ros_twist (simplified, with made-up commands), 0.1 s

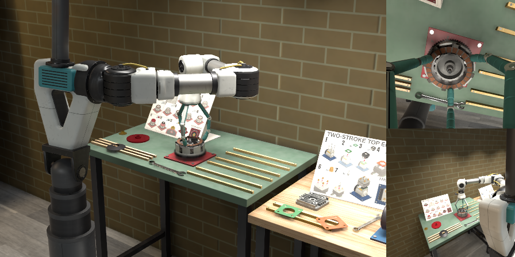R 498 -202 78, 0 0 -100, -42 -91 0, 88, tips 0 -48 199, 45 26 199, -45 26 200. Camera -1306 -1213 827, 83 46 -32, 48 -88 -1

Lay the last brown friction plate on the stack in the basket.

twist: {linear: {x: 0.004, y: -0.010, z: -0.010}, angular: {x: 0.00, y: 0.00, z: 0.00}}
gripper: {position: 0.074}
thumb: {thumb_x: 0.000, thumb_y: 0.000, thumb_z: 0.000}
index: {index_x: 0.000, index_y: 0.000, index_z: 0.000}
middle: {middle_x: 0.000, middle_y: 0.000, middle_z: 0.000}
